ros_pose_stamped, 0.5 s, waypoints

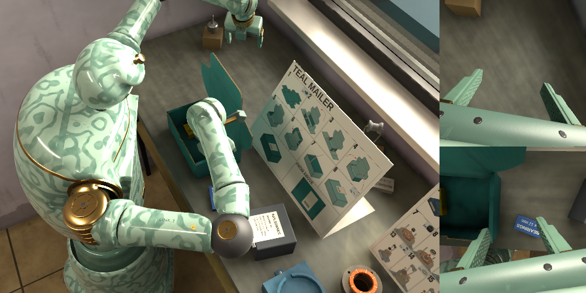R 394 -11 148, 16 14 -98, 64 -77 -1, 72. L 499 429 183, 10 30 -95, 95 -31 0, 92. Base. Camera 353 -709 1116, 3 60 -80, 100 -5 0
right_pose: {position: {x: 0.3938, y: -0.0114, z: 0.1481}, orientation: {x: -0.934, y: -0.339, z: -0.101, w: 0.039}}
right_gripper: {position: 0.0720}
left_pose: {position: {x: 0.4995, y: 0.4294, z: 0.1834}, orientation: {x: -0.798, y: -0.581, z: -0.130, w: 0.093}}
left_gripper: {position: 0.0922}
base: {forward: 0.0000, left: 0.0000, turn_left: 0.000}

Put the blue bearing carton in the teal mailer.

right_pose: {position: {x: 0.3928, y: -0.0112, z: 0.1485}, orientation: {x: -0.934, y: -0.339, z: -0.101, w: 0.039}}
left_pose: {position: {x: 0.4983, y: 0.4296, z: 0.1837}, orientation: {x: -0.798, y: -0.581, z: -0.131, w: 0.092}}
base: {forward: 0.0061, left: 0.0122, turn_left: -0.073}
